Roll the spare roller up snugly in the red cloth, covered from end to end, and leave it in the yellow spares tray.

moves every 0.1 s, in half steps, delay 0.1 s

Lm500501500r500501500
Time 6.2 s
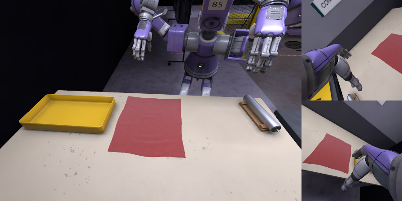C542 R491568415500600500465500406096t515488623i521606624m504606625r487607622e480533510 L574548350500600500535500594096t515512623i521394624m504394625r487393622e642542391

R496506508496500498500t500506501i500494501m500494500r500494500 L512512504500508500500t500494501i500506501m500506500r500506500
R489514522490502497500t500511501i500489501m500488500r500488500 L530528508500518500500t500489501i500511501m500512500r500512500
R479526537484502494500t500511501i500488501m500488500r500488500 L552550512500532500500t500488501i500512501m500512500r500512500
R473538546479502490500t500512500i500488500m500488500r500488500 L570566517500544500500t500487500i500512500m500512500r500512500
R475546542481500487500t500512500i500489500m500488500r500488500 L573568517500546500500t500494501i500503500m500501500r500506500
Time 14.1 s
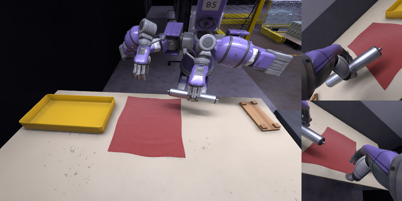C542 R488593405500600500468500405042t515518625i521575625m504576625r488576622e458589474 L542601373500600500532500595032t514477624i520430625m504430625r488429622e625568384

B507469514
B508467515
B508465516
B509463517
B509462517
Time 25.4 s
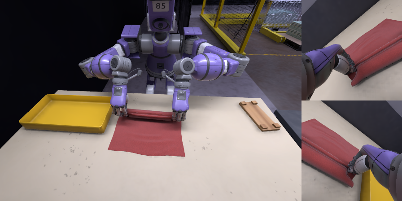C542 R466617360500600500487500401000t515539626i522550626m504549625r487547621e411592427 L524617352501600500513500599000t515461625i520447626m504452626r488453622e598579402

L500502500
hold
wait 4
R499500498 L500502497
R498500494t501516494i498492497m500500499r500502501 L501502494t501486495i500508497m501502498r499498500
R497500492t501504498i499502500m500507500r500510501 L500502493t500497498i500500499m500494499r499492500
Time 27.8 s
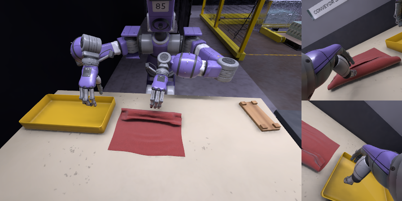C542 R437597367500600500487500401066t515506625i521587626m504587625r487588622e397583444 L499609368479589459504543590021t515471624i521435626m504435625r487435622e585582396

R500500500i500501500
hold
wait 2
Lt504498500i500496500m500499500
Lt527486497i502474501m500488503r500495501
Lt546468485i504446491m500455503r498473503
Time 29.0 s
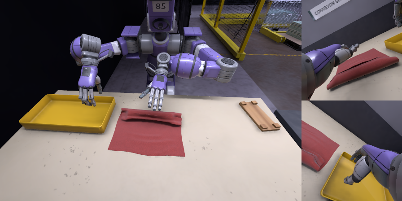C542 R437597367500600500487500401066t515506625i521587626m504587625r487588622e397583444 L498609368479589459504543590033t566406581i526364604m504353608r483364606e584583396

Lt495497498r499494494
L500514497t496499501
L502540496t498499500i500499499
L502570496
L501588494500502500500e506546508
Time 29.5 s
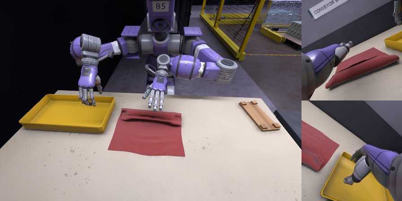C542 R437597367500600500487500401066t515506625i521587626m504587625r487588622e397583444 L499613368479589459504543590030t556397575i527357596m504347602r482355598e584585396

L502590496t499500500e509544509
L503578498e503538508
L500552486
L494522460
L490504434
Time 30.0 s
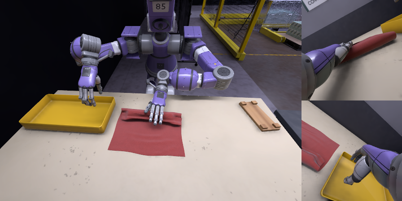C542 R437597367500600500487500401066t515506625i521587626m504587625r487588622e397583444 L499632366479588458505543590029t555396574i527357597m504347602r482355597e585595398

L488502413t499500501e491484494
L487502402t500501502
L488502399502500499500
L488504399e471494491
L487510397e463494489
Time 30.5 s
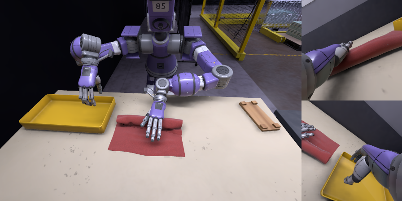C542 R437597367500600500487500401066t515506625i521587626m504587625r487588622e397583444 L496631344478589459505543590030t555396574i527357597m504347602r482355597e582593397

L487510402t499500501e459496490
L489512410e458504493
L491498435e469498495
L496470473t500500499e487484495
L498452518t501500499e512478499
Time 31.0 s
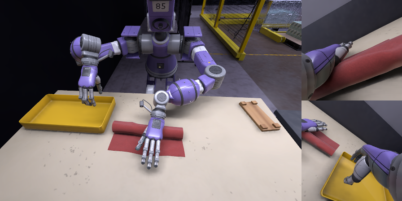C542 R437597367500600500487500401066t515506625i521587626m504587625r487588622e397583444 L493632321479590461505541591030t555396576i527357597m504347602r482355597e573591394

L499462564e527486503
L499482596e531496505
L498492609e528498505
L499498610e521506505
L500498608e512506504
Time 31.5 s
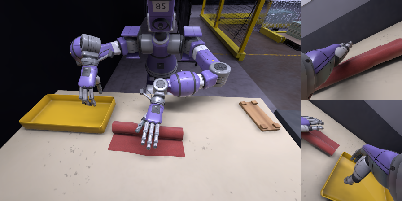C542 R437597367500600500487500401066t515506625i521587626m504587625r487588622e397583444 L492625338478588459505543590030t556396575i527357597m504347602r482355597e578588395

L499498593e501504502
L499500569e497502500
L499500540e497500500
hold
L499500506
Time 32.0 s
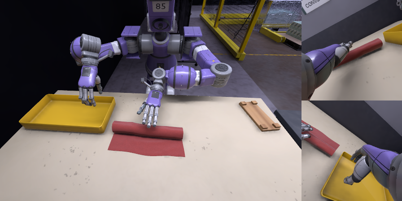C542 R437597367500600500487500401066t515506625i521587626m504587625r487588622e397583444 L492624358479588459505543590030t556396575i527357597m504347602r482355597e580589396

hold
hold
L498522504500498500500
L497542502498494501500
L495538482
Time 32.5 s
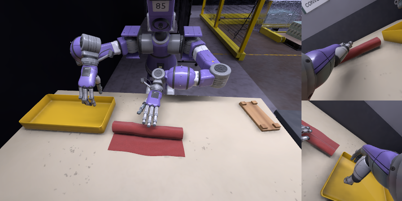C542 R437597367500600500487500401066t515506625i521587626m504587625r487588622e397583444 L492627359479589459504543590030t556396575i527357597m504347602r482355597e579590396

L494518453500498500500e492502499
L493512427e492490496
L491512414r500504505
L491512406
L491512406r500505506e475500496
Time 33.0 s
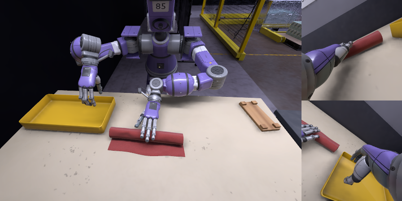C542 R437597367500600500487500401066t515506625i521587626m504587625r487588622e397583444 L490631343480588458503544590030t556396575i527357597m504346602r483353594e576592395

L491508406r499505506e469496495
L491506406e465496495
L491502406e458498495
L492502405e448500495
L491502404t499500501r500498498e440496498
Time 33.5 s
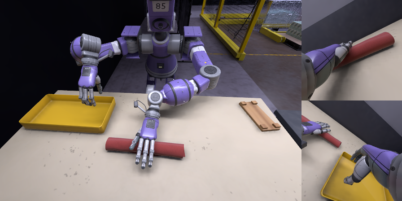C542 R437597367500600500487500401066t515506625i521587626m504587625r487588622e397583444 L487632319480589458503543590029t556396573i527357597m504346602r482358600e567591394

L491504406r500498497
L491506411r500498498
L493504424
L498480455t499500501
L503454483
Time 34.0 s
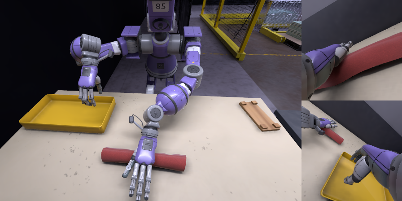C542 R437597367500600500487500401066t515506625i521587626m504587625r487588622e397583444 L485631297480589459503542591029t555396574i527357597m504346602r482355598e547590395

L519438509497500500500
L539442529498500497500t501500500e586464486
L563456544e614468491
L579470557499500496500t499499499e621474498
L585476562501500494500t497499500
